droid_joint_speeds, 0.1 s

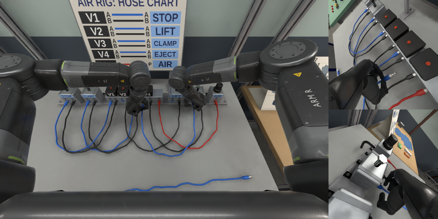R joints 95 16 -120 85 -92 94 -20, 460 -151 893, -5 6 -100, -5 -100 -5, 10, tips 17 30 106, 17 66 107, 7 43 74, -10 42 64, -21 39 58. L joints 90 29 -102 105 -94 92 -10, 407 100 935, 0 -40 -92, 7 -91 40, 0, tips 18 -38 106, 19 -54 108, 6 -45 63, -10 -43 56, -22 -41 51. Torso joints 344. Base. Head 0 54. Camera 71 2 1425, 58 0 -82, 0 -100 0

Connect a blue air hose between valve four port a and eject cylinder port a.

[0.23, 0.27, 0.17, 0.42, 0.25, 0.14, 0.30, 0.88, 0.000, 0.000, 0.000, 0.000, 0.000, 0.000, 0.000, 0.000, 0.000, 0.000, 0.000, 0.000, 0.000, 0.000, 0.000, 0.06, -0.32, -0.12, -0.23, 0.01, 0.31, 0.09, 0.99, 0.000, 0.000, 0.000, 0.000, 0.000, 0.000, 0.000, 0.000, 0.000, 0.000, 0.000, 0.000, 0.000, 0.000, 0.000, 0.000, 0.000, 0.000, 0.00, 0.00, 0.00]
